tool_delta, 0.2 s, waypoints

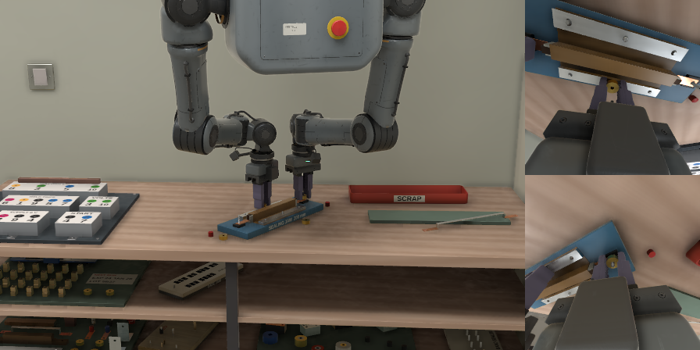R 114 667 2191, 0 100 0, 85 0 53, 21. L -6 668 2109, 0 100 0, -61 0 -79, 22. Base. Camera 713, 0 27 96, 100 1 0

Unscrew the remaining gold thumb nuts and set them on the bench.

R500500500500500445479 L501499499501500444478 B500500500
